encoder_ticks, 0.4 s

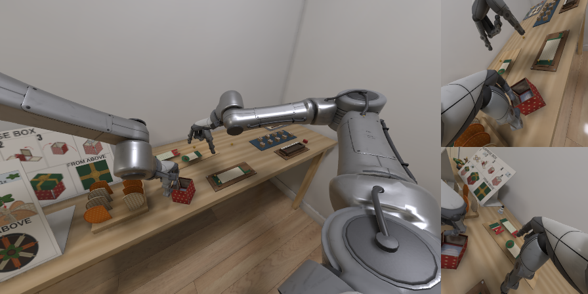R joints 78 81 -74 125 71 -47 46, 628 -232 159, 5 10 -99, 88 47 9, 74, tips 9 -11 133, 16 112 134, 7 47 80, -11 44 71. L joints 125 30 -118 104 -100 28 -107, 534 -75 82, -3 3 -100, -80 60 4, 9, tips 17 -33 122, 18 -69 123, 7 -47 78, -11 -44 70. Torso joints 555. Base. Camera 133 -47 512, 72 -41 -56, -50 -87 0
2931,2971,1210,3476,2850,1518,2567,74,9,-11,133,16,112,134,7,47,80,-11,44,71,3468,2393,700,3234,913,2370,833,9,17,-33,122,18,-69,123,7,-47,78,-11,-44,70,555,0,0,2048

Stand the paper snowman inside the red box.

2989,2926,1202,3423,2929,1433,2494,74,9,-11,133,16,112,134,7,47,80,-11,44,71,3534,2518,733,3251,1085,2427,660,9,17,-33,122,18,-69,123,6,-47,80,-11,-44,71,556,0,0,2048
